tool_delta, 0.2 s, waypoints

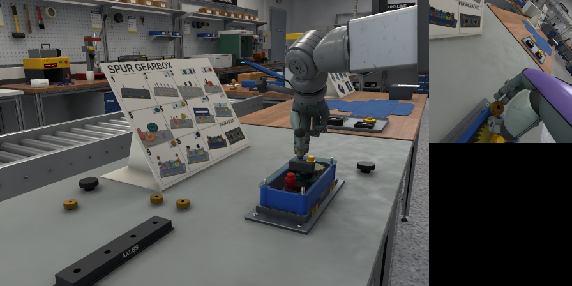R 185 213 748, 1 100 -2, 29 1 96, 31, tips 15 24 122, 24 71 123, 6 69 122, -8 29 73, -18 31 65. Base. Camera 1137, -1 25 97, 100 2 0

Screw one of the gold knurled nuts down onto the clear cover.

R500499499499501446499t500500500i500500500m500500500r500501503l500502504 B500500500
